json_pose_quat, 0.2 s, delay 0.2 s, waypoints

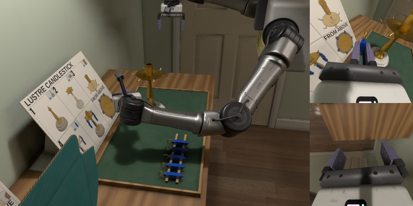R 494 -3 287, 2 3 -100, 99 15 3, 94. L 600 439 157, 41 -89 -18, -91 -42 0, 12. Base. Camera 286 1350 676, 18 -84 -50, -98 -20 -3
{"right": {"position": [0.494, -0.003, 0.287], "rotation": [0.002, -0.651, -0.759, -0.020], "gripper": 0.094}, "left": {"position": [0.600, 0.439, 0.157], "rotation": [0.346, 0.647, -0.412, 0.540], "gripper": 0.012}, "base": [0.000, 0.000, 0.000]}

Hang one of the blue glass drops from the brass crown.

{"left": {"position": [0.629, 0.394, 0.157], "rotation": [0.455, 0.541, -0.455, 0.541], "gripper": 0.000}}
